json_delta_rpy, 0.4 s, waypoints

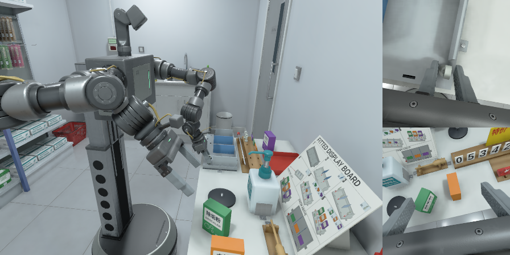R 473 -550 291, 70 0 -72, 0 -100 0, 110. L 477 -17 26, 47 3 -88, 5 -100 0, 26. Base. Camera 544 -998 607, -15 91 -38, 99 17 1

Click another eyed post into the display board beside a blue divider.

{"right": {"position": {"x": -0.2, "y": -0.1, "z": 0.0}}, "left": {"position": {"x": -4.9, "y": 0.5, "z": 39.4}, "rotation": {"roll": -0.1, "pitch": 0.0, "yaw": 0.0}}, "base": {"forward": -0.2, "left": 0.0, "turn_left": 0.0}}
